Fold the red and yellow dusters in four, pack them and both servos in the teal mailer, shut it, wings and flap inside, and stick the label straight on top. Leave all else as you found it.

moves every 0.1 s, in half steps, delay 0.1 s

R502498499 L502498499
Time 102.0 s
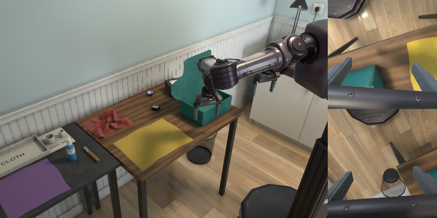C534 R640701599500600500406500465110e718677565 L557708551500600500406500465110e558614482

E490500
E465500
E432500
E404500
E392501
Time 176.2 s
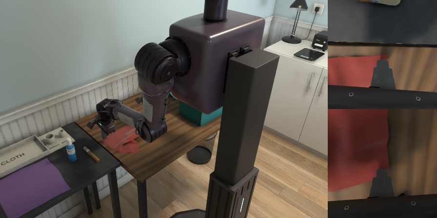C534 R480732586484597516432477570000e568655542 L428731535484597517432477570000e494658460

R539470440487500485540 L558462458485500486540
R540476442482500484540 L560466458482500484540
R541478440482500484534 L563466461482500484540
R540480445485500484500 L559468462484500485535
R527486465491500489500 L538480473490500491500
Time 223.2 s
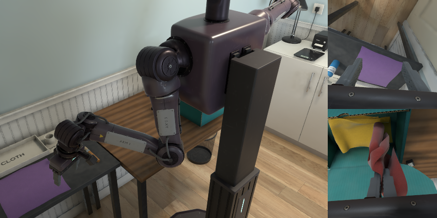C534 R554689591465585539426500433003e633575570 L420683424474596513455500411072e509659430

hold
hold
hold
hold
hold
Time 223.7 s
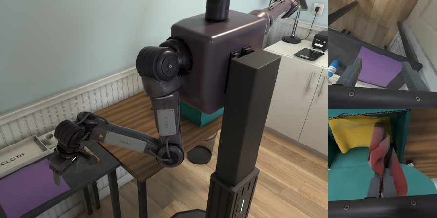C534 R554689590465585539426500433003e633575570 L420683424474596513455500411072e509659430

hold
hold
hold
hold
hold
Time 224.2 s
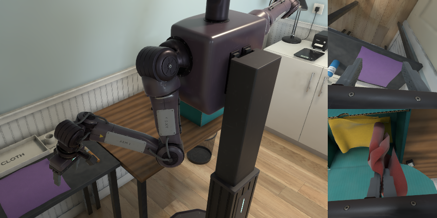C534 R554689590465585539426500433003e633575570 L420683424474596513455500411072e509659430

hold
R496510499490500491500
R493520499478500480500
R494520500473500476500
R496518502473500476500
R499520501473502476500
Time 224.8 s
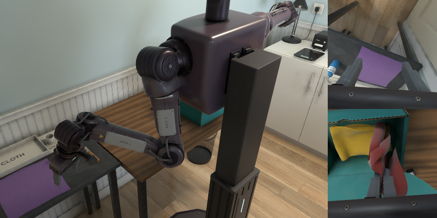C534 R553693591475593527426500432003e635587570 L420683424474596514455500411072e509659430

R499522501475502477500
R503530503479500481500
R509540508487498488500
R519546515493500493500
R528548520497500497500
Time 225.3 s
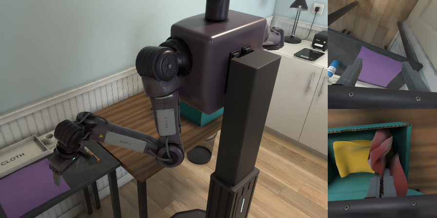C534 R553701593493599507426500433003e627613569 L420683424474596513455500411072e509659430

R534548525
R537544531500500500500
R540542534
R540540534
R540540534
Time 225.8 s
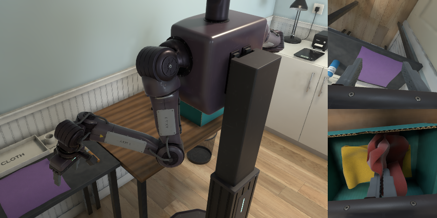C534 R562714601495600505426500433003e628615568 L420683424474596514455500411072e509659430

R540538534
R535534530
R532530527
R529526524
R526520522500500500537
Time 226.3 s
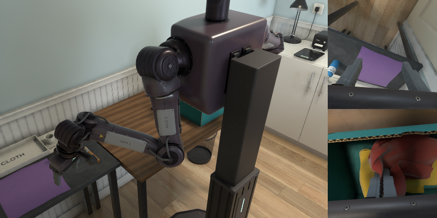C534 R573725610495600505426500433003e627617567 L420683424474596513455500411072e509659430

R516510512
R507502504
R503498500
R503496500
R503496500
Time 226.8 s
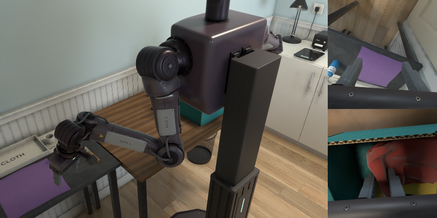C534 R576728614495600505426500432028e627618567 L420683424474596513455500411072e509659430

R503492500
R501468499501500501500
R500442494503500503500
R500432492
R497436486501500501460
